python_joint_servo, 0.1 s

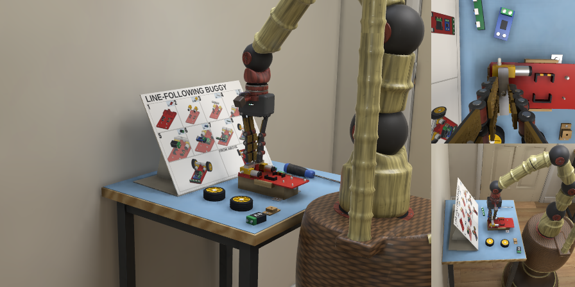R joints 11 -7 31 114 0 42 75, 434 -80 95, 0 0 -100, -100 -6 0, 15. Torso joints 130. Camera -536 1262 534, 62 -75 -24, -77 -64 1
arm.servo_j([0.198, -0.123, 0.536, 1.990, 0.000, 0.736, 1.315])
arm.gripper.move(0.015)
torso.move(0.130)

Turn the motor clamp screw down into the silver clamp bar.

arm.servo_j([0.193, -0.118, 0.535, 1.984, -0.003, 0.738, 0.799])
